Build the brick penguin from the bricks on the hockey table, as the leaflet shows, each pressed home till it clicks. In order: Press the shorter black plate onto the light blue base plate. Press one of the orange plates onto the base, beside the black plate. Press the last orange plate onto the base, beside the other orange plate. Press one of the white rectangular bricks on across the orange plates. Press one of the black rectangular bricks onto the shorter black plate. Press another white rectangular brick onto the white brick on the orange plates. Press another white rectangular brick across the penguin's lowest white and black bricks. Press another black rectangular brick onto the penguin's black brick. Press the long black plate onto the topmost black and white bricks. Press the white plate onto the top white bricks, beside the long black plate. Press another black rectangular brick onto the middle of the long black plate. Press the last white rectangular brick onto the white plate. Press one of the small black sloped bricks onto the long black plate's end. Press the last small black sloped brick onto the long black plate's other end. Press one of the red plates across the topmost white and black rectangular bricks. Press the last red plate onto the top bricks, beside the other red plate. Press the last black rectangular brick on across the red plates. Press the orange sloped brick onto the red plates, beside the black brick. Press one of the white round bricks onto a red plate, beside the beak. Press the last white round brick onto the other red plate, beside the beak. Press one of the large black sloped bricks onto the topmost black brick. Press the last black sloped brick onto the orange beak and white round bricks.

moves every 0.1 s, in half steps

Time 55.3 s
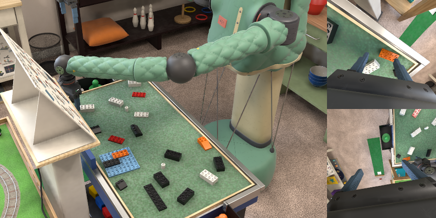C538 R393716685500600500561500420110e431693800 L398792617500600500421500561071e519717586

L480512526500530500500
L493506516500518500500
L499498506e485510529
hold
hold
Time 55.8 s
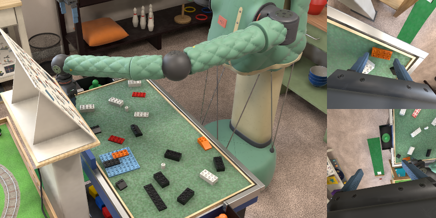C538 R393715685500600500561500420110e431693800 L394794622500600500433500574071e516718591

L500506500500502502500
L498516500500504502500
L500518500
L502514500
L504512499
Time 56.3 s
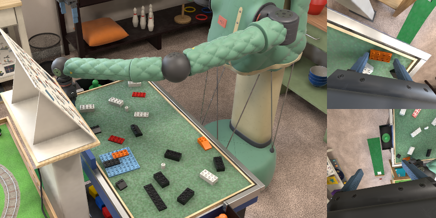C538 R393716685500600500560500420110e431693800 L393798622500600500434500575071e516720592

L504508499
L504504499
hold
hold
L502496500500500500460
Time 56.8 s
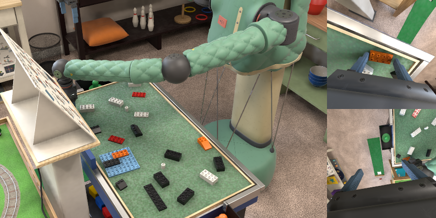C538 R393715685500600500561500420110e431693800 L393800622500600500434500575071e516722592

L502496500500500500460
L504496501500500500460
L504496501500500500490
L504496499500500500490
L502496500500500500490
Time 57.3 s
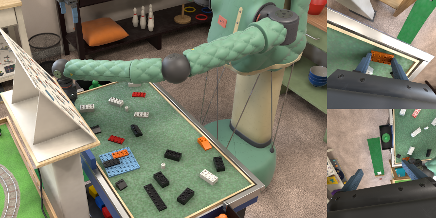C538 R393715685500600500561500420110e431693800 L393800622500600500434500575057e515722592

hold
hold
L504498499
hold
hold
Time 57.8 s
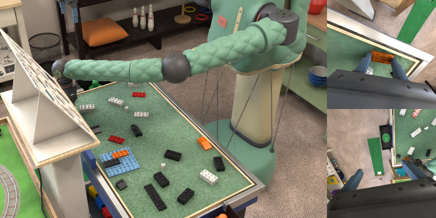C538 R393715685500600500561500420110e431693800 L393800622500600500434500575057e515722592

L507488495500498500500
L514480487500492500500
L522470478500482500500e506492491
L531466468500476500500e514488479
L540464454500474500500e520486468
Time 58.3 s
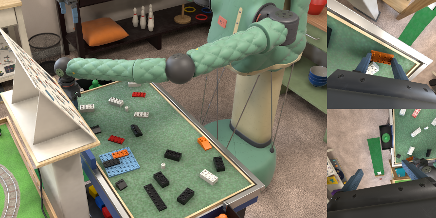C538 R393716684500600500561500420110e431693800 L397795617500600500426500567057e519718586

L550470442500472500500
L559482432500470500500
L565490423500470500500e548502442
L570492418502472500500e548500442
L572492417502472498500e553502445
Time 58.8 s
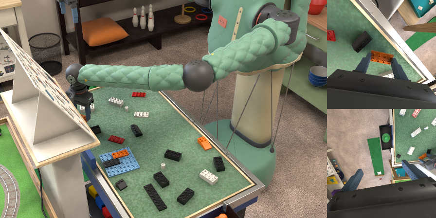C538 R393716684500600500560500420110e431693800 L414791596499600500409499542057e535713566

Re496502489 L572492417500472498500e555504447
L572492415500472500500e560502448
L572494415500472500500e558504451
L571492414500470500500e559504455
L570494418500470500500e554504462
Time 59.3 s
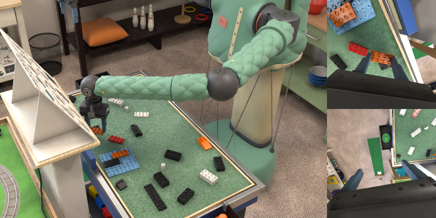C538 R393715685500600500561500420110e431693801 L434790573499600500401499516057e555711550

L572492415500472500500e558506461
Re495502487 L572492415502472500500e559506465
L572494415502470500500e557508467
Re493512483 L571494420500472498500e554506474
L571492420500472498500e553500476
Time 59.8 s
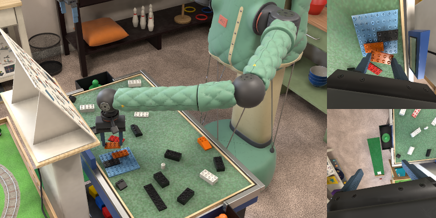C538 R393715684500600500561500420110e431692801 L451788552500600500400500491057e575709538

Re495508487 L560498430500472500500
L553496437500470500500
L544502451500472500500
L535516461500472500500
L522518474500478500500
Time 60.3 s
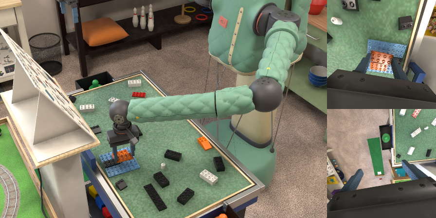C538 R393715685500600500560500420110e431693801 L464791536500600500407500462057e589709533

L514520485500484500500
L507520495
L504520499
L502514502
L502510502
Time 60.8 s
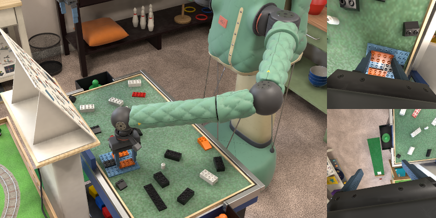C538 R393716685500600500561500420110e431693801 L465796535500600500409500458057e590712532

hold
hold
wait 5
L500498500
hold
L500500502
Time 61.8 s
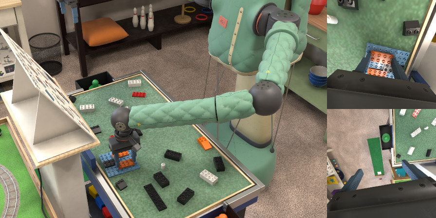C538 R393715685500600500561500420110e431693801 L465797535500600500409500458057e589713532

L502502502
L502508502
L502512500
L504520499
L504526499
